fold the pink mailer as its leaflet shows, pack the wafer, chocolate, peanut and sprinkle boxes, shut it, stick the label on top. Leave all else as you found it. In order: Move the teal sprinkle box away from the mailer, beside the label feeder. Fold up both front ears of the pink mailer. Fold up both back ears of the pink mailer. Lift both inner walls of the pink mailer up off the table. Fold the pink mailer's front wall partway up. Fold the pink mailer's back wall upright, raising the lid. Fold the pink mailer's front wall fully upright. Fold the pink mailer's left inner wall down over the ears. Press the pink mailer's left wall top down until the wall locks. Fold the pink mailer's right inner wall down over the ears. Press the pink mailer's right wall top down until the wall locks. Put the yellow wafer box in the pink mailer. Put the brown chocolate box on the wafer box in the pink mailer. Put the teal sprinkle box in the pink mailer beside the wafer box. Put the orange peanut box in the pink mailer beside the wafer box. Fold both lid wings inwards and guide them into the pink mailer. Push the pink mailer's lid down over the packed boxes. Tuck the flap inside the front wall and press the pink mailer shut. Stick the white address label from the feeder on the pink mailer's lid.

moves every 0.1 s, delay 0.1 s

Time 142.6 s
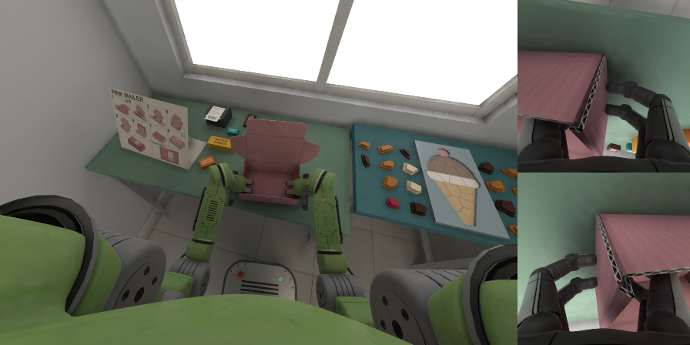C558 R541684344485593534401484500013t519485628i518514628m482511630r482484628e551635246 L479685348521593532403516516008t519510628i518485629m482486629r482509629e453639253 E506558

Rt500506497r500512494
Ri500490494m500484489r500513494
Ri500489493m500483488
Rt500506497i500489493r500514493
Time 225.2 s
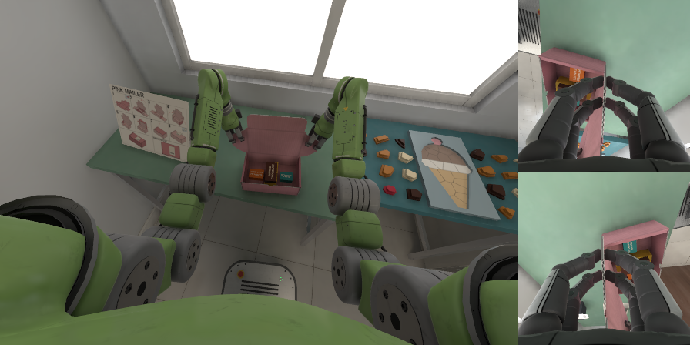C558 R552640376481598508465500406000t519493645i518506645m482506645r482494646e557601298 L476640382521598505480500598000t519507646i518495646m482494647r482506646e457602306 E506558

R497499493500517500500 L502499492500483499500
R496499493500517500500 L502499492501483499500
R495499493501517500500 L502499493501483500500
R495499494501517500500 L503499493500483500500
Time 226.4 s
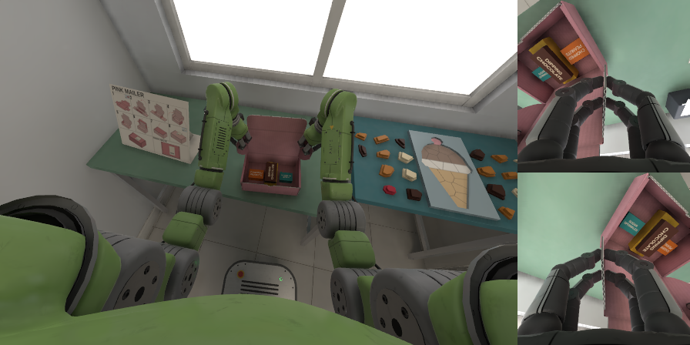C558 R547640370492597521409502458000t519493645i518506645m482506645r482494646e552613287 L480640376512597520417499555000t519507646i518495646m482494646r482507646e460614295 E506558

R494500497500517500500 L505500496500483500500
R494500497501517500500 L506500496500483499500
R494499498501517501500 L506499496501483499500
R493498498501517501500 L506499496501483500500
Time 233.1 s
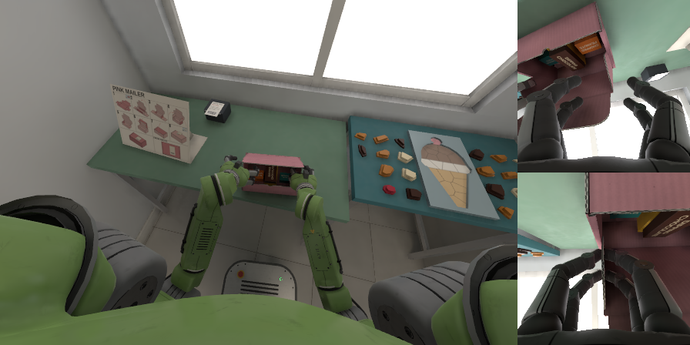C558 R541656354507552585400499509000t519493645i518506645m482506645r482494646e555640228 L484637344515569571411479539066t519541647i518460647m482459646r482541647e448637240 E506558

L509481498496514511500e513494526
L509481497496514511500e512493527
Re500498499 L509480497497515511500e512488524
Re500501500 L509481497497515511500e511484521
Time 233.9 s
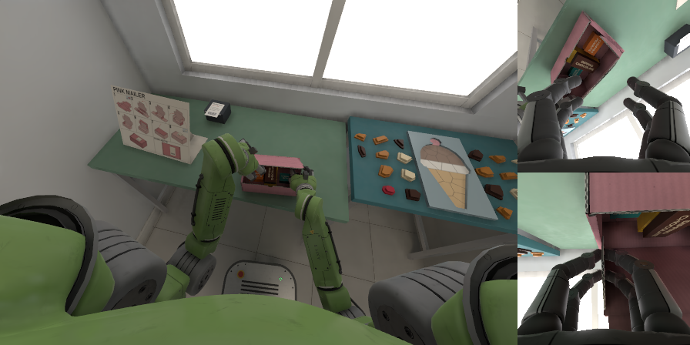C558 R541657354507552585400499509000t519493645i518506645m482506645r482494646e555642227 L492622341516582555447461575066t519541647i518460647m482459646r482541647e457628260 E506558

L509483500496514511500
L511487504495514510500
L513490508493513509500
L515495514491512509500
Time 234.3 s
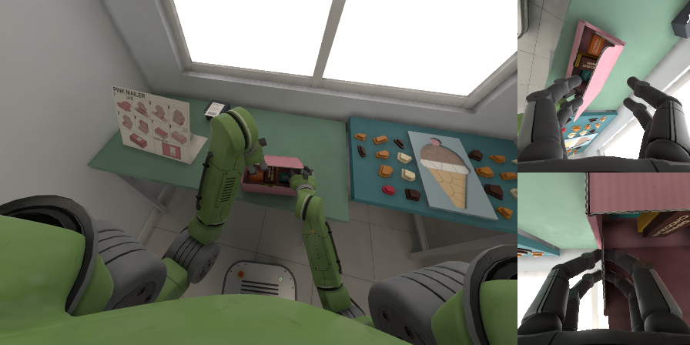C558 R541657354507552585400499509000t519493645i518506645m482506645r482494646e555642228 L497615343513589544471461587066t519541647i518460647m482459646r482541647e461616266 E506558

L517501518490512508500
L518505522489511508500
L518506524488511508500
L518509526488510507500
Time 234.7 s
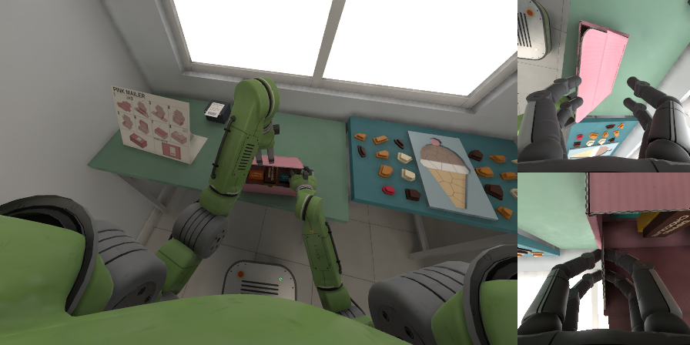C558 R541657354507552585400499509000t519493645i518506645m482506645r482494646e555642227 L504616351508596526491474596066t519541647i518460647m482459646r482541647e468602277 E506558

L517513526488509506500
L515520525489508505500
Re500501500 L512525522491506503500e513491527
L506525509495503502500e505498511
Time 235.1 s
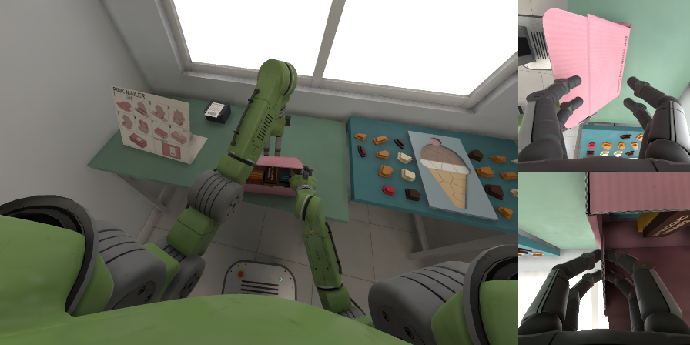C558 R541657353507552585400499509000t519493645i518506645m482506645r482494646e555642227 L511623361501600507506493600066t519541647i518460647m482459646r482541647e476591293 E506558

L501521496498501500500e499507497
Re500501501 L499513492e497508494
hold
L499500499501500500500
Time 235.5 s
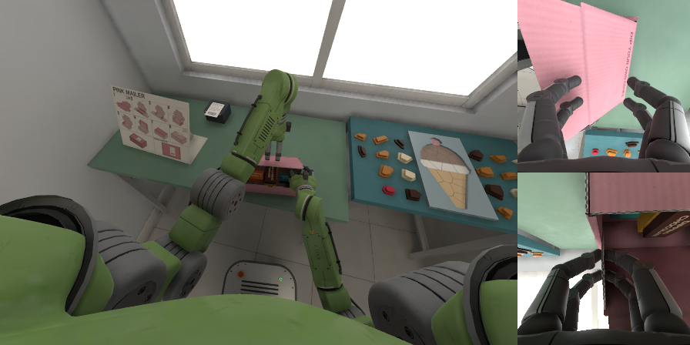C558 R541657353507552585400499509000t519493645i518506645m482506645r482494646e555642227 L512630361501600503508497600066t519541647i518460647m482459646r482541647e477592294 E506558

hold
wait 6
R499500500
R499500501
hold
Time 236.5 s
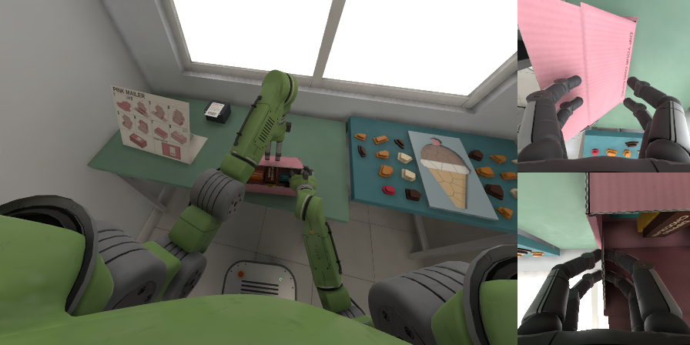C558 R541657354507552585400499509000t519493645i518506645m482506645r482494646e555642227 L512630361501600504508496600066t519541647i518460647m482459646r482541647e476592294 E506558

hold
hold
Rt500513493i500481490m500480489r500519490 L498506494498500500500
Rt500499500i500499500m500499500r500501500 L497511489496500501500
Ri500501500m500501500r500499500 L497509491495500501500
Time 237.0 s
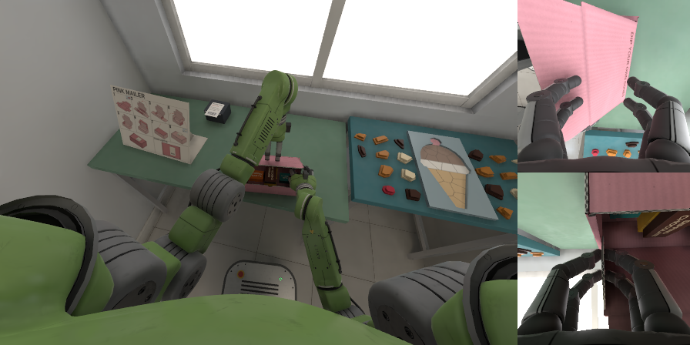C558 R541657354507552585400499509000t519493645i518506645m482506645r482493646e555642228 L511632360501600503508497600066t519541647i518460647m482459646r482541647e476592294 E506558

R500499499t500499500i500502500m500501500r500499500 L498503496496500500500i500499500
R500497497500500500500t500499499i500502499m500501499r500498499 L499501499497500500500
R499493493498499500500t500498499i500502499m500501499r500498499 L499501499497500501500i500498500m500498501
R499482481495496499500t500491500i500510500m500509500r500490500 L499501499497500501500i500498500
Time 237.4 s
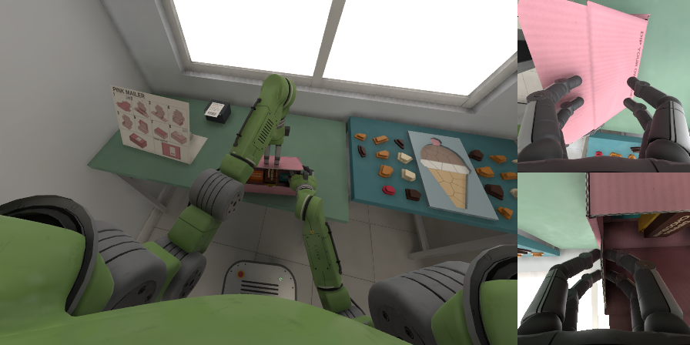C558 R541657353507552585400499509002t519490646i518508646m482509646r482491646e555642227 L511634358500600496508504600065t519541647i518460647m482460646r482541647e476592294 E506558

R500472469492494497500t500485501i500516501m500516500r500485500 L500501499497500500500m500498501
R502470465490494497500i500516501m500516501r500485501 L500501498496500500500i500499500m500498500
R506474469489494498500t500492501i500511501 L500501498497500500500m500497500
R520487483487496500500 L499501499497500500500
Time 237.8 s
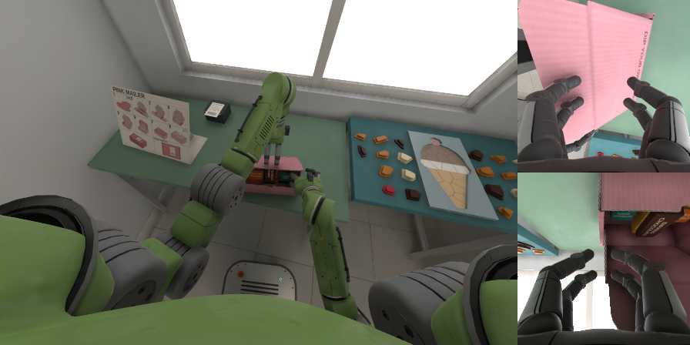C558 R542647342503560580400503501028t519477646i518521646m482522646r482479646e555640223 L511635358499600491508509599066t519541647i518459647m482460647r482541647e477589297 E506558

R535498496485498503500 L499501500497500500500
R543504503485499504500 L499501501498500501500
R543506505486500504500r500499500 Lm500497500
R527503503491501502500 L500500499500500500500
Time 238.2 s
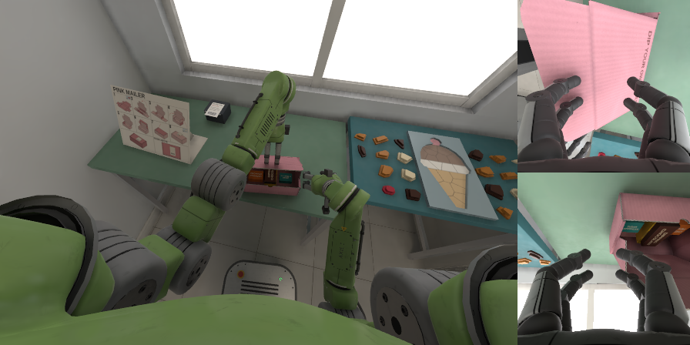C558 R555645339497575566400500496036t519474647i518526646m482526646r482474647e550639233 L511635358499599486508514599066t519541647i518459647m482459647r482541647e478588299 E506558

R509500500496500500500
L499499497
Lm500499500
hold
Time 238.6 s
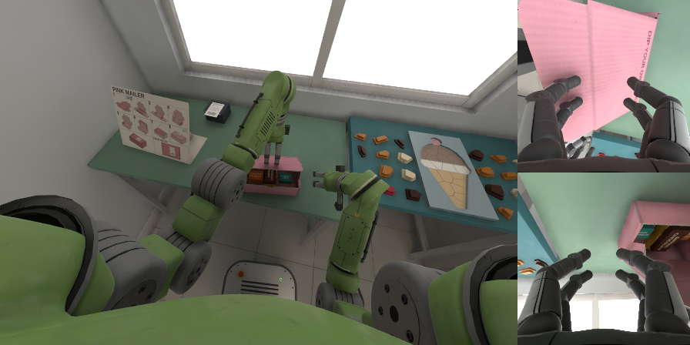C558 R562647339496581559400498496036t519474647i518526646m482526646r482474647e550639239 L511635358499599486508514599066t519541647i518459647m482459647r482541647e477588299 E506558

hold
L499501500
L499501500
hold
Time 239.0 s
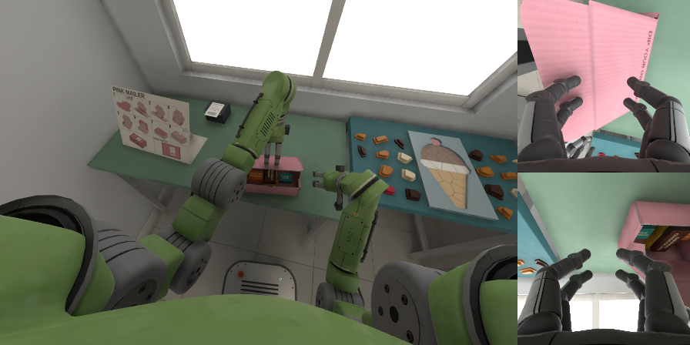C558 R562647339496581559400498496036t519474647i518526646m482526646r482474647e551639240 L511635358499599486508514599066t519541647i518459647m482458646r482541647e477588299 E506558

hold
R501502519493502501500 L498507494498500500500
R502505539486503502500 L497515488495500500500m500500501
R501505547484503502500 L498521487495500501500
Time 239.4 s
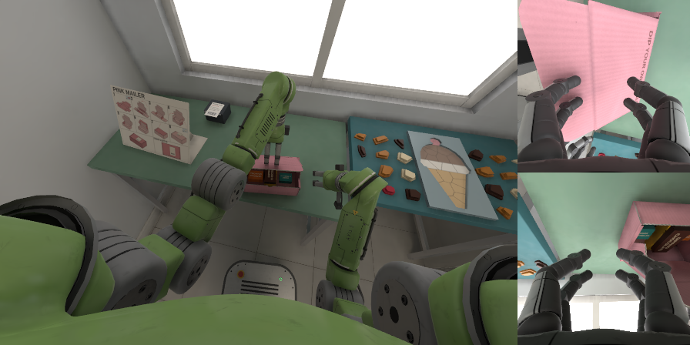C558 R562647343496583556400497498036t519474647i518526646m482526646r482474647e552639246 L511636358499599485508515599066t519541647i518459647m482459646r482541647e477588300 E506558

R500505546484503502500 L498522487496500501500m500499500
R496504542485502502500 L498522485
R490505538487502501500 L497523484
R482505534489502500500 L497525484
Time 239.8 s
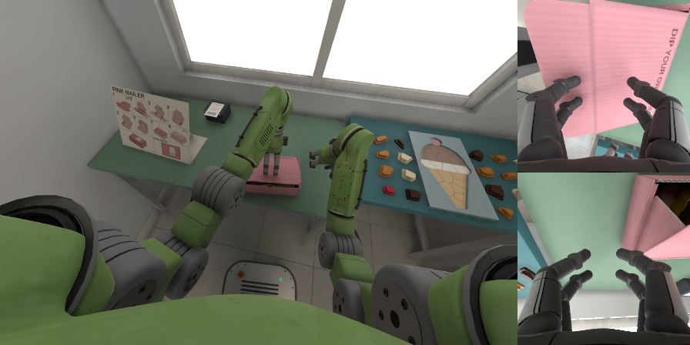C558 R561651362496594534400494502036t519474647i518526646m482526646r482474647e555630274 L510646351498598479507521597066t519541647i518459647m482458647r482541647e476594295 E506558

R475506531491502499500 L498526486e496517489
R469508529493501499500 L498524489502501499500
R465509527494501499500 L498520492505500499500
R462508525494501499500 L499515494508500499500
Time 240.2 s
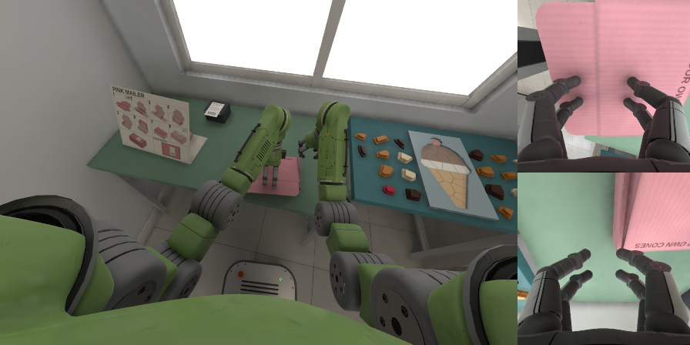C558 R551653376497598519400496506036t519474647i518526646m482526646r482474647e552621293 L510657346498598480508520598066t519541647i518459647m482459646r482541647e474602290 E506558

R462508524494501498500 L499513495509500499500m500501500
R463508524495501498500 L499512495511500499500
R467508522496500499500 L499511496513500499500
R479505513498500500500 L499509496514500499500
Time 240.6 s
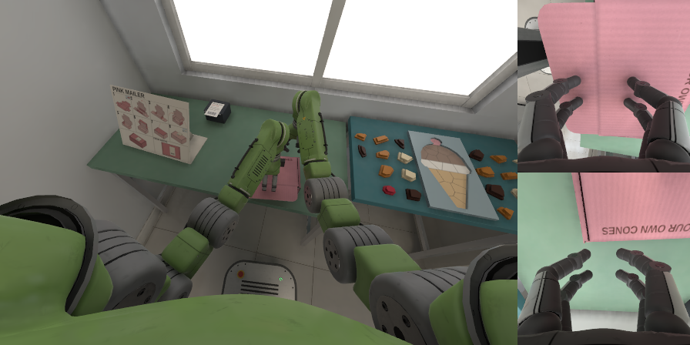C558 R535657387501600509400500508036t519474647i518526646m482526646r482474647e544610306 L510663344500600494508506599066t519541647i518459647m482459646r482541646e471610282 E506558

L499508497515500499500
L499508497517500499500i500501500
L499509497516500499500
L499508499510500499500i500501501m500500501
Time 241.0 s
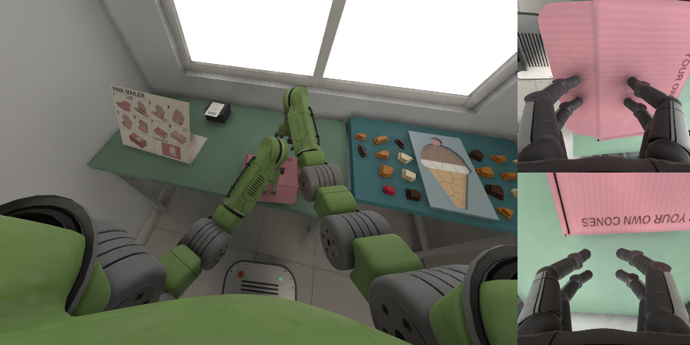C558 R530658390501600507400501508036t519474647i518526646m482526646r482474647e541605311 L510665344501599517508483598067t519541647i518458646m482459646r482541647e467618271 E506558

hold
Lm500498501
Li500498501m500498501
Rt500497500i500502500m500502500r500498500 L500504499t500502500i500496502m500496501r500502500
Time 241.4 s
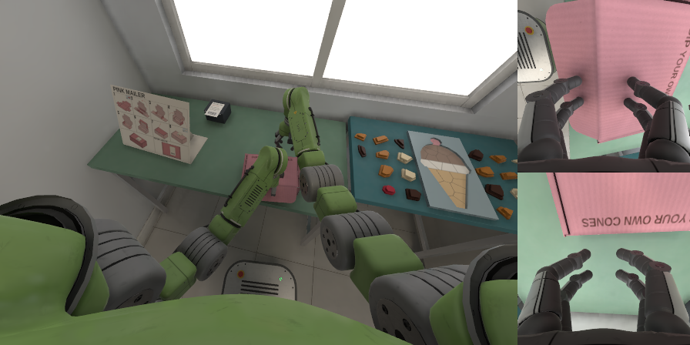C558 R530659391501600507400500508036t519474647i518526646m482526646r482474647e541605311 L510666344502597524508476597065t519541647i518460646m482460646r482541647e465621267 E506558

Rt500492500i500508500m500508500r500492500 L499504495502500500500t500507500i500489501m500490500r500508500
Rt500487500i500513500m500513500r500487500 L498505491503500499500t500513500i500482501m500483500r500514500
R499501499t500484500i500517500m500517500r500483500 L498506490503500499500t500516500i500476499m500478498r500520499
R499503498t500482500i500519500m500518500r500481500 L498506490503500500500t500515500i500473497m500482499r500522499
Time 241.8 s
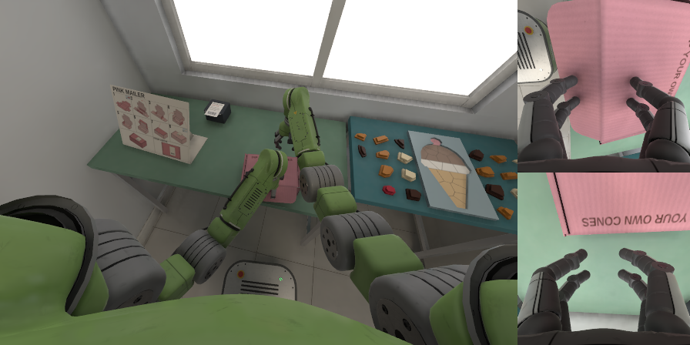C558 R530658391501600507400500508050t519467647i518532646m482533646r482467647e541606310 L510667342502597526508474596081t519548647i518451647m482451647r482548647e464622265 E506558

R500511496t500482500i500519500m500519500r500481500 L499504491503500500500t500517499i500473494m500485499r500519499
R500519495t500487500i500514500m500514500r500486500 L499504492t500513500i500480495m500490500r500510500
R500523495 L499503494502500500500t500511499i500499501
R499521495 L500502495i500509504m500499501r500499501
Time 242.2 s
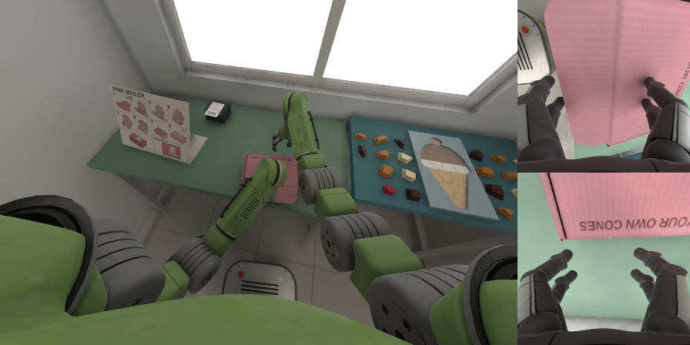C558 R530663390501600507400500508093t519445647i518554647m482554647r482446647e541608309 L509669338502596529508471595126t519569647i518419643m482429646r482572646e461624260 E506558

R500514495 Li500512504m500502500
L500500498t500498500m500502500
Lt500497501
Lr500497501
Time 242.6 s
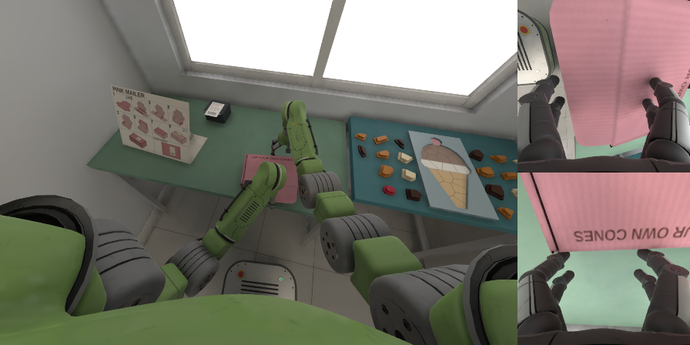C558 R530670388501600507400500508098t519443647i518557647m482557647r482443647e541610307 L509670337502595530508470595126t519574646i518428646m482429646r482572646e460624259 E506558

R500499499 Lt500498501
hold
Lt500498500r500497501
Lt500498500
Lt500498500r500497501
hold
Lt499498501r500496501
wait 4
Lt500498500
hold
hold
R500499497 L500496501494500500500t501499501
R499499496 L500493504488499501500
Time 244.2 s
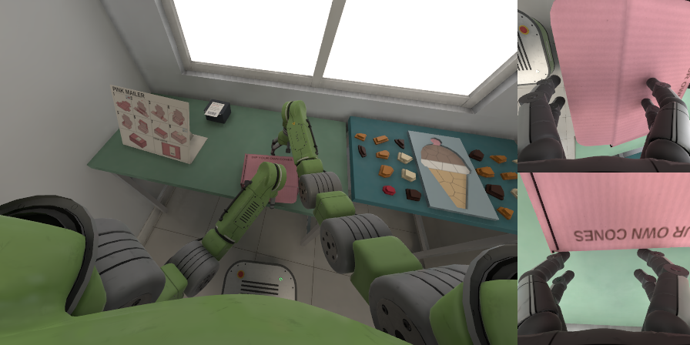C558 R530670388501600507400500508098t519443647i518557647m482557647r482443647e541610307 L509670337502595531508469595125t518570646i518429646m482429646r482570647e460624259 E506558

R498499496500499500500 L501493508488499501500
L501495511492499501500r500499500
R499499497 L501499514r500501500
L501502515503500500500
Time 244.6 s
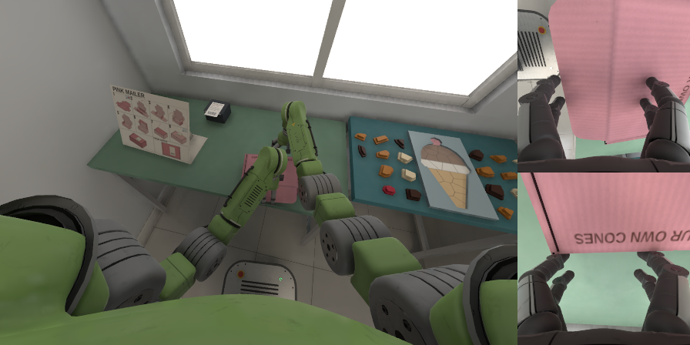C558 R529670387501600507400500507098t518443647i518557647m482557647r482443647e541611307 L509667340501599516506484598125t519569647i518429646m482429646r482568647e465620268 E506558

Ri500501500 L500505513509500499500t500501499i500503501m500503501
L500507510512500499500r500501500
L501508509513500499500i500504502m500504502
L501507510512500499500r500501500
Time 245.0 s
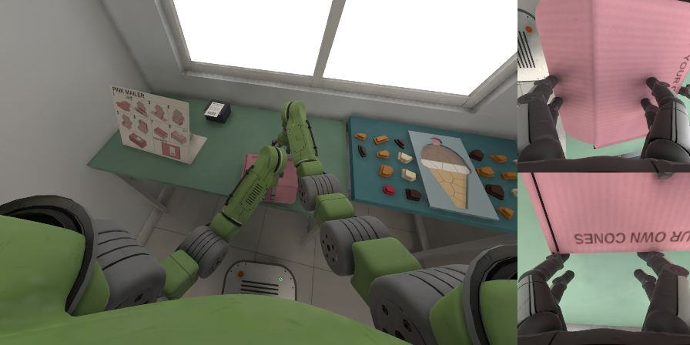C558 R529669387501600507400500507098t518443647i518557647m482557647r482443647e541611306 L509669346501597525506475597126t519570647i518426645m482426645r482570647e465622268 E506558

L501506512510500499500t499500500i500507503m500507503
L501505513508500499500i500509503m500509504
Ri500502500 L501504512506500499500i500511504m500511504
Ri500502499 L500504509505500500500i500514505m500514505
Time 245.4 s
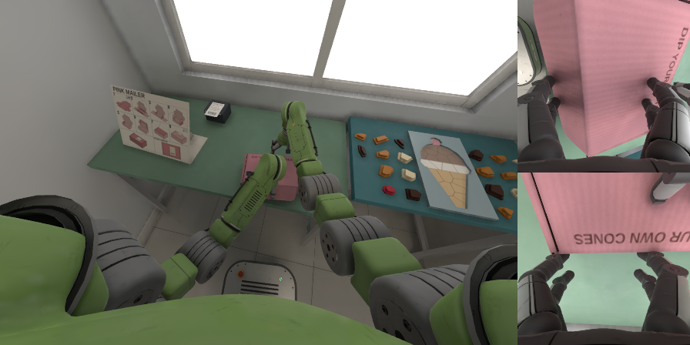C558 R530669388501600507400500507098t518442647i518557647m482557647r482443647e541611307 L510671351502593537506463593126t518571646i518422644m482422644r482571647e464625266 E506558

L499504500504500500500i500517506m500517506
Ri500503499 L499503491503500500500i500519507m500520507r500499500
Rt501500499 L498501484501500500500t501500501i500519506m500520506
L497500481499500500500t501499501i500516505m500516505
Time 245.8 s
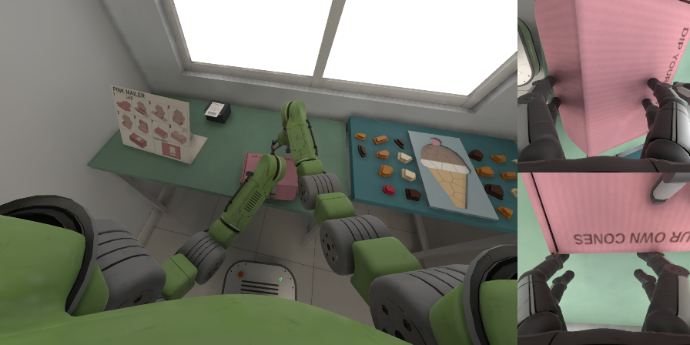C558 R530669388501600507400500507098t518442647i518556647m482557647r482443647e541611307 L510671350502593537506463593126t518571646i518426645m482426645r482572646e464625265 E506558

L498498481
Ri500503500 L499495482500500500500i500505501r500498501
L499494484501500500500i500500499m500501500
Rt500501501 L499494487503500500500i500496499m500497499r500499500
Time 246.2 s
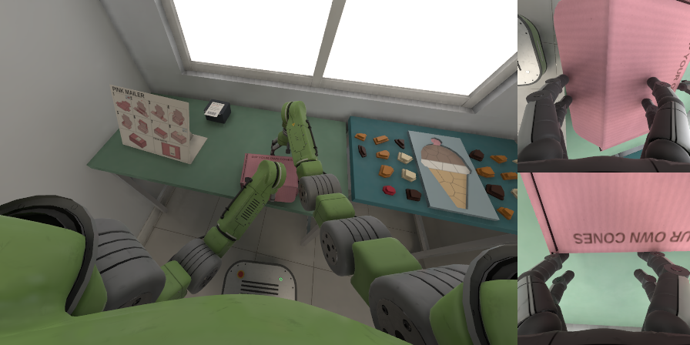C558 R529669387501600507400500507099t519442646i518557647m482557647r482443647e541611306 L509670342502594535506465594114t519571647i518441650m482441650r482571647e461625260 E506558

L499496492i500493498m500494498r500500499
Li500491498m500492498r500501500
L500499499i500492498m500492498r500501500
Lm500494498
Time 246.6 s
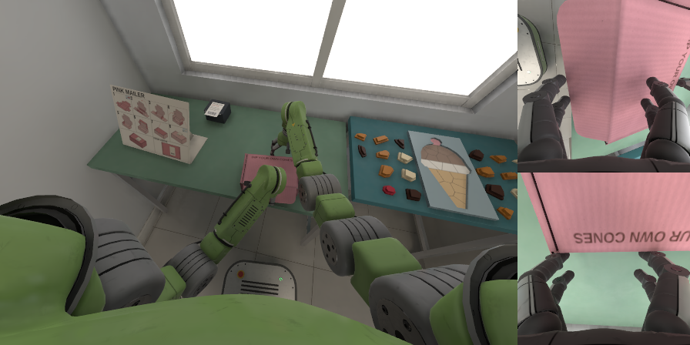C558 R529669387501600507400500507100t519443647i518559647m482557647r482443647e541611306 L509668338502593537506463593119t519570647i518435648m482436648r482570646e459625257 E506558

Ri500500499
hold
hold
Rt500499500 L501499499
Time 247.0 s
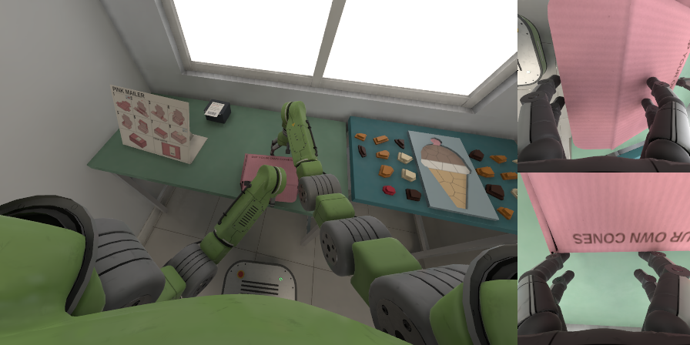C558 R529670387501600507400500507099t519443647i518558646m482557647r482443647e541611306 L509668338502593537506463593125t519571647i518430647m482430647r482571647e459625257 E506558

hold
Rt499499500i500500501
hold
Ri500499501
hold
Ri500499500
Rt501500500
hold
Ri500499500
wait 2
L500500502498500500500
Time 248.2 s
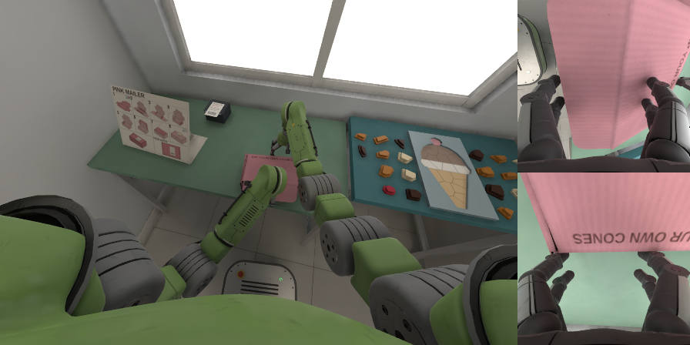C558 R529670387501600507400500507100t519442647i518558647m482557647r482443647e541611306 L509668338502593537506463593124t519570647i518430647m482430647r482571647e459625257 E506558

R500500498 L500499506496500500500
R500500497 L500499508
Rt500501500 L500500508t499500500
L500500506502501500500
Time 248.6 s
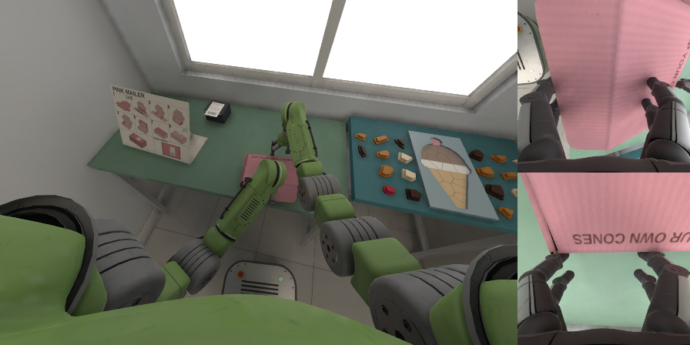C558 R529670387501600507400500507099t519442647i518558647m482557647r482443647e541612306 L509668341502594533506467594126t519571647i518428646m482429646r482571647e461624260 E506558

Rt499501500 L500499506504501500500
L501499507504500500500i500504501m500503502
R499500498 L501497509m500504502
L500496509i500506502
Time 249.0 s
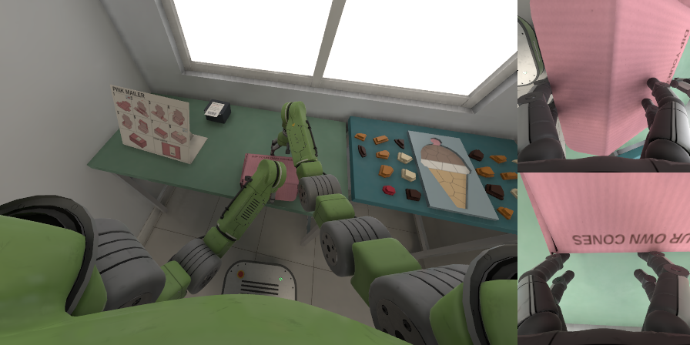C558 R529669387501600507400500508099t518443647i518557647m482557647r482443647e541612306 L510668344503593538507462592126t518571647i518426645m482425645r482571647e461625261 E506558

L500496509t501499500m500507503
Rt501500500 L500497506i500507502m500508503
Li500508503m500509503
Lm500509503
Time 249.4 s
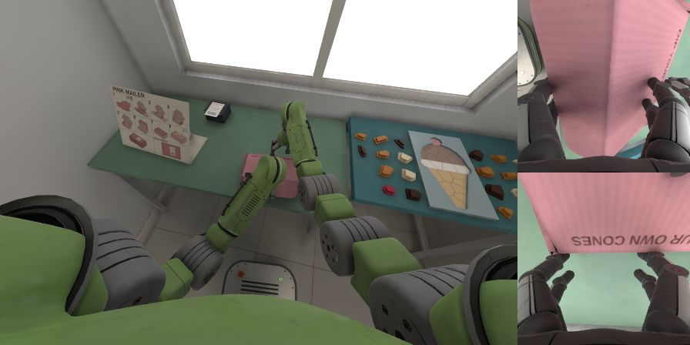C558 R529670387501600507400500508098t518443647i518557647m482557647r482443647e541612306 L510666346503593538507462592126t519571646i518427645m482426645r482571646e462625262 E506558

Li500507503m500509503
L500500501t500498500i500507503m500509503r500498500
hold
Lm500508503r500498501
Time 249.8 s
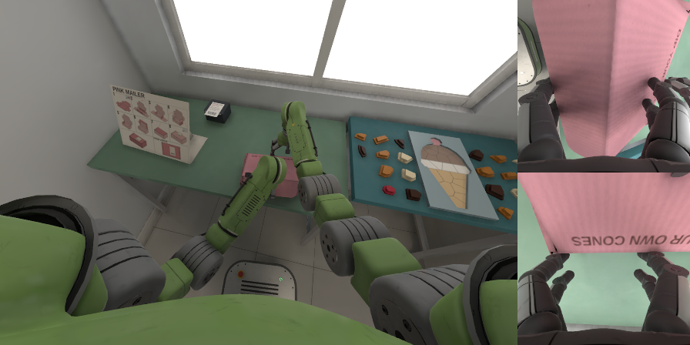C558 R529669387501600507400500508098t518443647i518557647m482557647r482443647e541612306 L510666346503592538507462592126t519571646i518429646m482429646r482572646e462625262 E506558

Ri500501500 L500499501t500494502i500509503m500511503r500492502
L500494500503500499500t500482504i500525505m500526505r500473505
L499488499505500499500t500470505i500543504m500543504r500455504
Rt500500499i500501499 L499486500507499500500t500475504i500534503m500534503r500463504
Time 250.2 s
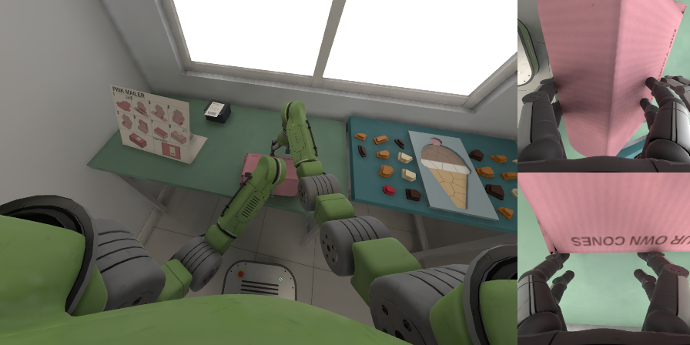C558 R529670387501600507400500508099t519443647i518557647m482557647r482443647e541612306 L510664347504591541507459591112t519566648i518438649m482438649r482565648e462625261 E506558

L500488500506499500500t500482502i500519501m500519501r500470502
Rt500499500 L500490502505500500500t500485501r500473501
Rt500500501i500500501 L501488506505500499500t500486501i500512500m500513500r500473500
Ri500500501 L501491511500500500500t500488501i500516500m500517500r500475500
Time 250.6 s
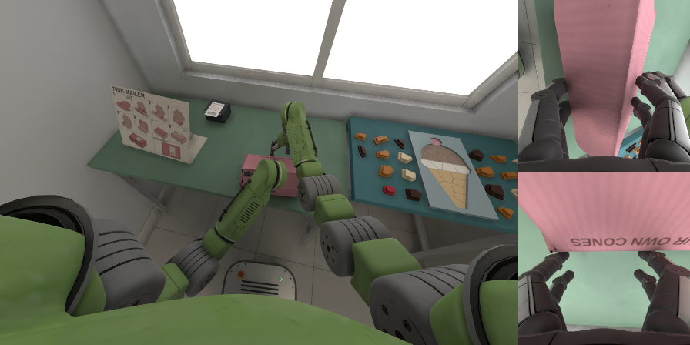C558 R529670387501600507400500507100t519442646i518558646m482557647r482443647e541612306 L510658348504586551506449586085t519552650i518452651m482451651r482552650e460625259 E506558

L502494516493500501500i500519500m500520500
L502497521487500502500i500521500m500523500
R499501496499499501500 L502502524483500502500i500523500m500524500r500480500
L502507525482500502500
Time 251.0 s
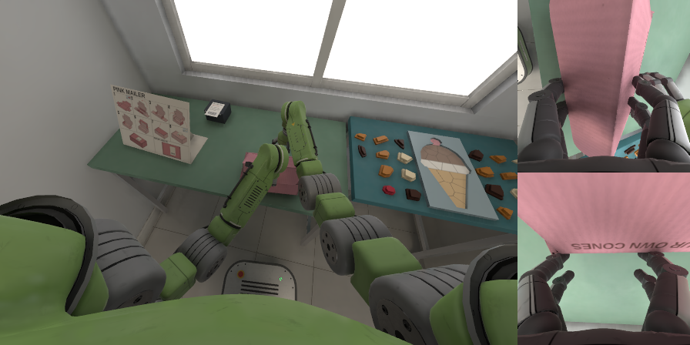C558 R530669389502600508400501509099t518442647i518557647m482557647r482443647e541611307 L511656354503592540507460591087t519549650i518446650m482445650r482547650e465622267 E506558

Rt501500499i500500499 L502510524482500502500
Rt501501499 L501510519486499502500i500532502m500533502
R497502492 L500509514491499502500t500494500i500534503m500535503r500482500
Rt501501500i500502499 L500506509496499501500t499500500i500527503m500528503r500490501
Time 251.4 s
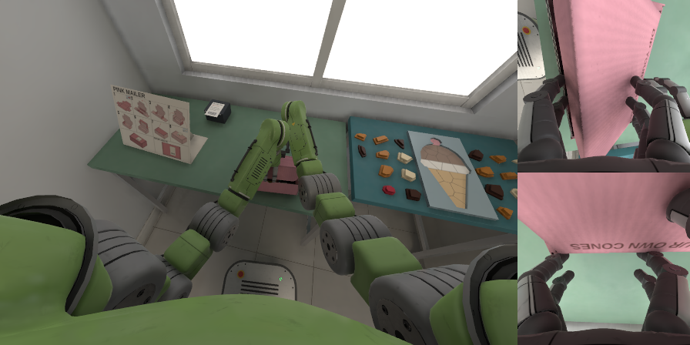C558 R530669389501600508401501510098t518442646i518556647m482557647r482443647e541611307 L511658360502598519508481598091t519544651i518438649m482437649r482540651e472614282 E506558

Lt500509500i500518503m500519503r500506501
Ri500503499 Lt500515499i500510502m500512502r500516500
Lt500513499i500508502m500510502r500517500
Rt501501501 Lt500507499i500511502m500513502r500510499
